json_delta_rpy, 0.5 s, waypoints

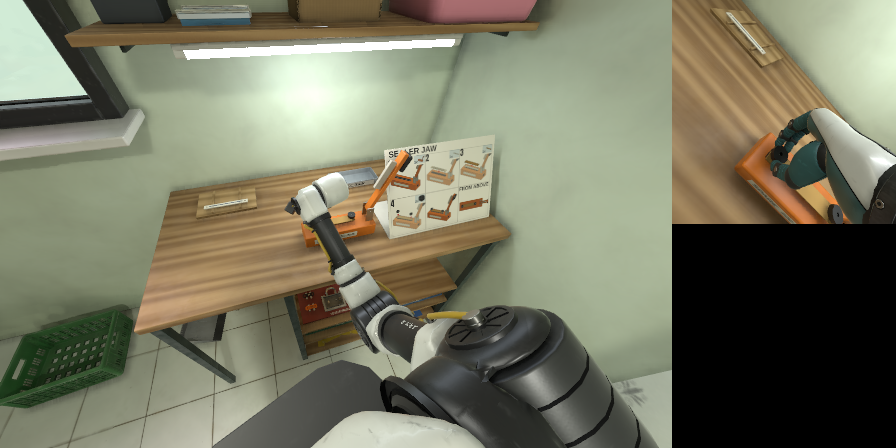R 561 -292 886, 0 -1 -100, 100 -5 0, 19, tips 16 29 124, 24 63 125, 6 63 125, -10 40 58, -21 40 52. Base. Head -34 45. Camera 76 -49 1449, 56 -39 -73, -56 -83 2

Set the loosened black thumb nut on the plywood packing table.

{"arm": {"position": {"x": -0.5, "y": 0.5, "z": 0.1}, "rotation": {"roll": 0.3, "pitch": -0.2, "yaw": 64.4}, "grip": 0.04, "thumb": {"thumb_x": -0.8, "thumb_y": 15.9, "thumb_z": -4.9}, "index": {"index_x": -1.0, "index_y": -9.2, "index_z": -3.0}, "middle": {"middle_x": 0.1, "middle_y": -6.9, "middle_z": -2.9}, "ring": {"ring_x": 0.1, "ring_y": 2.7, "ring_z": -1.8}, "little": {"little_x": -0.3, "little_y": 1.9, "little_z": -1.7}}, "base": {"forward": 0.0, "left": 0.1, "turn_left": 0.0}, "head": {"pan": 0.1, "tilt": 0.1}}
